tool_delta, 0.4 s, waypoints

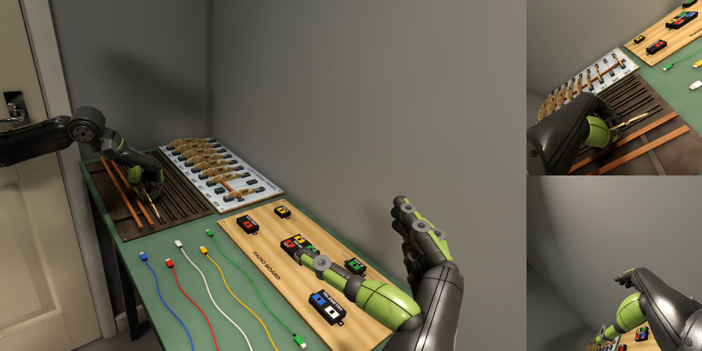R 111 196 252, -45 -7 89, 87 -26 42, 96, tips 15 -12 123, 21 106 124, 4 106 125, -13 107 122, -28 104 102. L -249 467 688, 7 99 -10, -81 0 -58, 2, tips 15 -37 125, 21 -54 123, 5 -53 123, -10 -40 66, -21 -39 59. Base. Camera 484, 4 49 87, 100 -9 0

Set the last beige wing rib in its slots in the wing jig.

R500500500500500500500 L502499486500500500498t500496499i500503499m500502499r500500499l500500500 B499501500
